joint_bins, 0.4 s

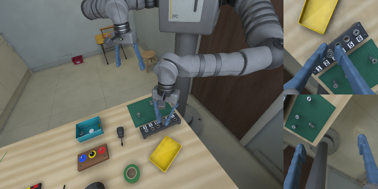R joints 90 38 -84 111 131 -117 105, 473 -136 240, 0 0 -100, 13 -99 0, 124. L joints 65 25 -76 89 90 -106 99, 597 98 78, 21 2 -98, 9 -100 0, 17. Camera 899 240 564, -57 -45 -69, -52 85 -12

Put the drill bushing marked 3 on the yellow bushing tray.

128 128 128 128 128 128 128 255 135 114 140 68 123 144 75 22
